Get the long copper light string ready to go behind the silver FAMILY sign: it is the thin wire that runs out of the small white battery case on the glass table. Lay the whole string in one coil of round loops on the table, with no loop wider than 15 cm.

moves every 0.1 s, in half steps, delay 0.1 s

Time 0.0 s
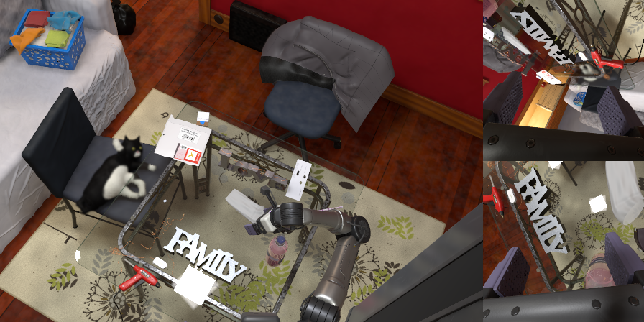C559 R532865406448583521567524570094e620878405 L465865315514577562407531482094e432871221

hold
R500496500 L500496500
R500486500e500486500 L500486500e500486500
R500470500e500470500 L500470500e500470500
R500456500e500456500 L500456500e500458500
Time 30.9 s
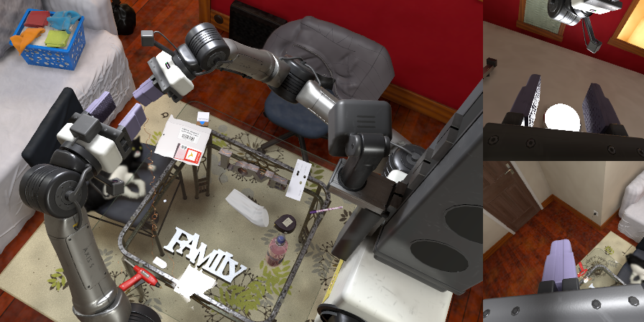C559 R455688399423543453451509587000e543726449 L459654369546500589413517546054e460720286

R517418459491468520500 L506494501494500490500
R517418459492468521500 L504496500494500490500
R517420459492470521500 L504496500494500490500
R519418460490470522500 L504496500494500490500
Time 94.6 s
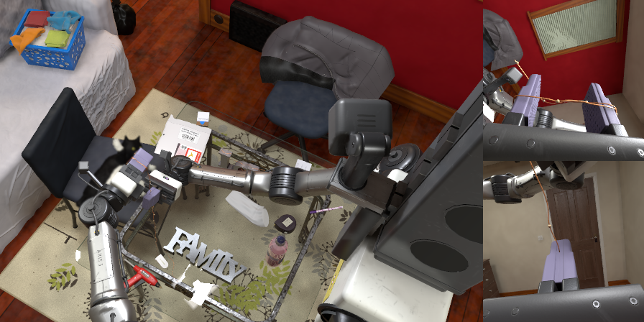C559 R449780382458457420411500546000e548792405 L451744398546499589537409480054e460733282

hold
hold
R500500500502498501500 L508498495505500508500
R501502498504492500500 L519498488513500517500
R501502498506484501500 L534498474524502530500
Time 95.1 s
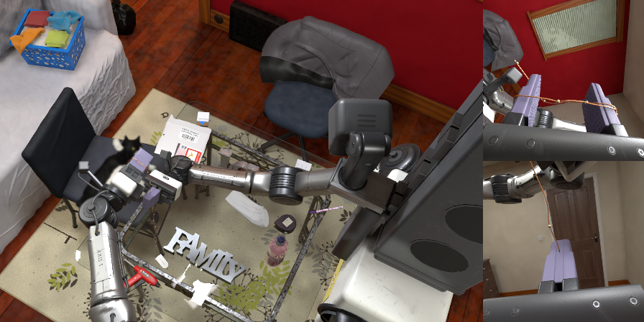C559 R449780382459458419411499545000e547791405 L452744397546499589540411478054e460734280

R501500498508478502500 L549502457535504544500
R504502498513470501500 L566514432553508559500
R505504499519464500500 L573532411571514569500
R506506501525466496500 L569554406576524575500
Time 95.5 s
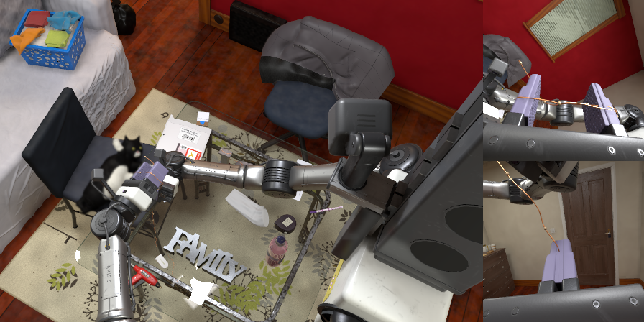C559 R450781381475464410404496528000e538781408 L464746386552489585566441453054e463747267

R504506505532470493500 L561574413573528578500
R505510508538476490500 L550594432564526584500
R505510508541484489500 L540608452556520586500
R503510506542492488500 L527618474551512591500e513530501
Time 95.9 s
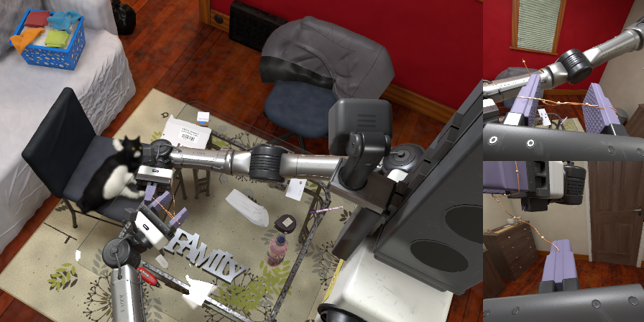C559 R451782382493488401400497507000e532769412 L475762370573489568568514428054e469760262

R503508506542500488500 L512622491548506591500
R500506507542510488500 L492620505547502593500
R500508507539516488500 L477616515549500594500
R500508507536524491500 L460606525550500592500
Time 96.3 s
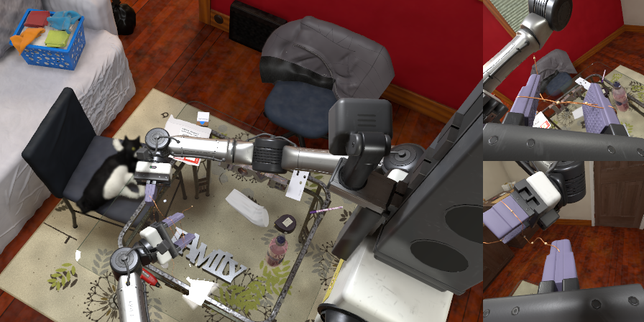C559 R451784384491519402401504510000e537771420 L477787369574516566535574442054e472767263

R500506507531530495500 L444596532548500591500
R500504507525534496500e549532536 L430580540548498591500
R500502504521538501500 L418564545547498593500
R496500502514542504500 L409544548547498593500
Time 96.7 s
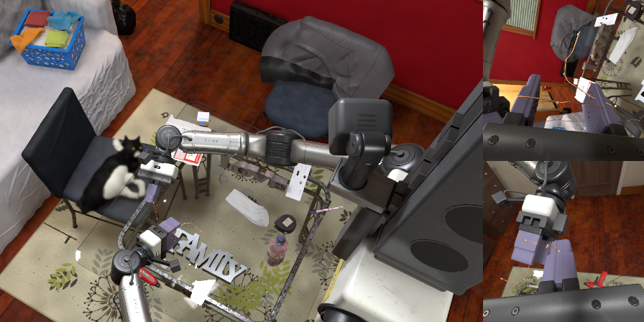C559 R451785385472540413405503532000e547777428 L464806376555535575476593474054e475774270

R496500502507544509500 L402524552548498591500
R497500501497542512500 L400502552550498592500
R498498499491540516500 L400482552548498591500
R496494500484538519500 L402460552548498591500
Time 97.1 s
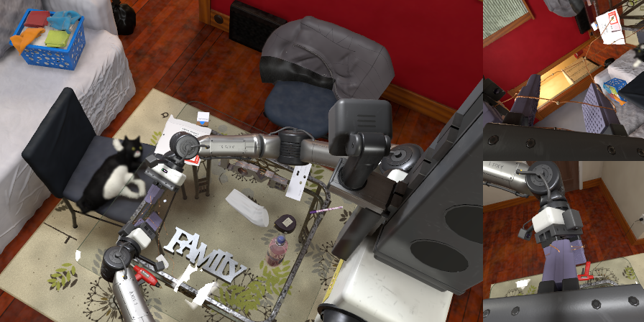C559 R450785385444539427420496560000e557784431 L444810386530536588421561502054e477778282

R494492499478532522500 L410442547548498591500
R496492495474526524500 L419424538550498592500
R495492492470520527500 L430406533550498592500
R498492492468510527500 L445392526550498592500
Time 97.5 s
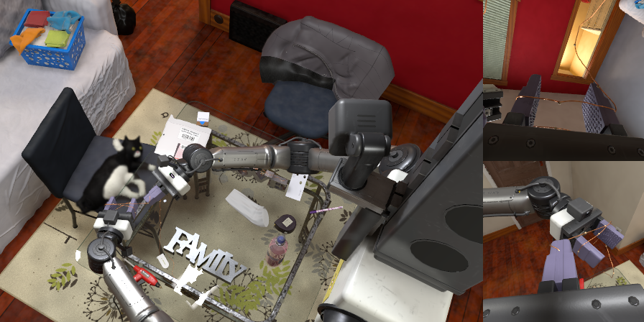C559 R449784385424518438436496577000e564794425 L427797395512516598401496513053e479778295

R497492494467504529500 L461380519551498591500
R497492494467496529500 L484374511549504589500
R499494490467488529500 L508370510546512592500
R501492491469478528500 L539372513540522598500
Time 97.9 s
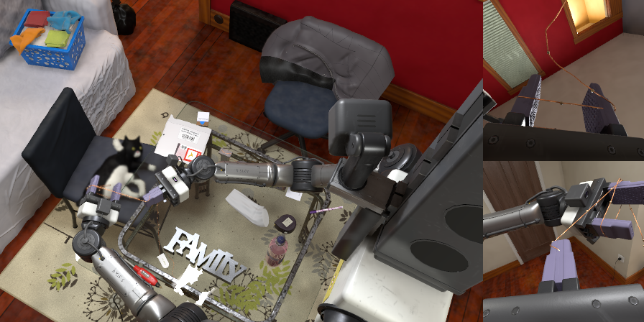C559 R448782384422488438438503578000e564801410 L421774398512490599426433502053e479775302

R502492492473472526500 L564378514533528601500
R500492496479468525500 L590398509525528603500
R501492494483464520500 L599420501521522603500
R503494495490468513500 L587448491517514582500
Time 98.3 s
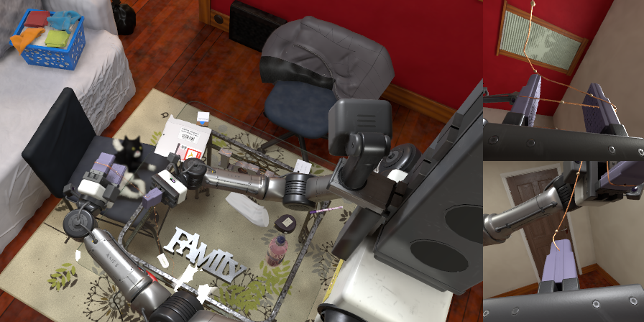C559 R448781382440464429422504563000e555798403 L436751401539489591491401492054e476770303

R504496498495476509500 L567468489516508560500e515526490
R504500498499482506500 L554480488514504543500e550550537
R501500498501486503500 L539486488511502529500e576558580
R500500500502492501500 L522494490506500517500e573542580
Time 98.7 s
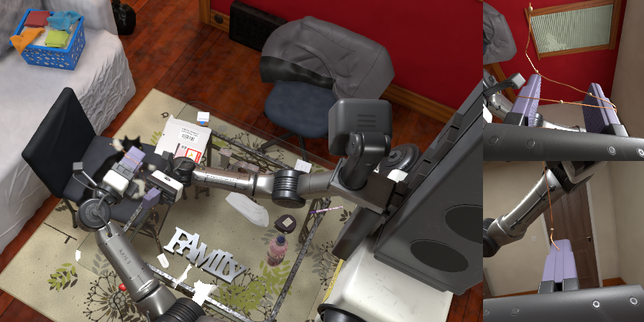C559 R449780382455458421413501549000e549793404 L449744399546498589532407482054e485779309

R500500500502496501500 L509500493e541518545
L504498498502500501500
hold
hold
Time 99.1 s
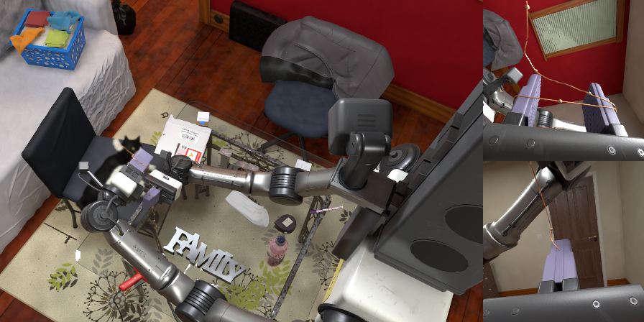C559 R449780382458458419411500546000e548792404 L451744397546499589537409480054e490781315

hold
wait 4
R500500500500500500530
hold
hold
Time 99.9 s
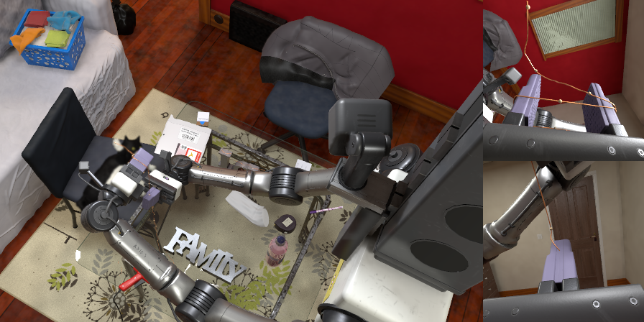C559 R449780382458458419411500546000e548792404 L451744398546498589537409480054e490781315

hold
hold
hold
hold
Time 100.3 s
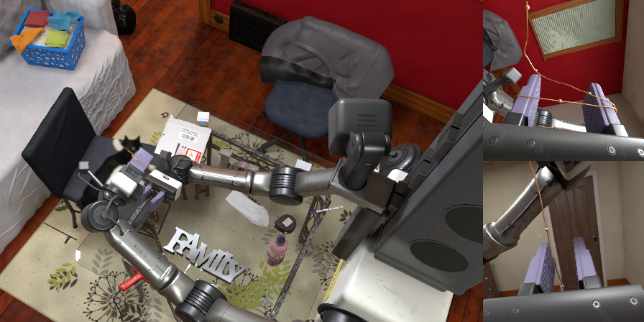C559 R449780382458458419411500546030e548792404 L451744398546498589537409480054e490781315

hold
hold
hold
L500502500499500497500
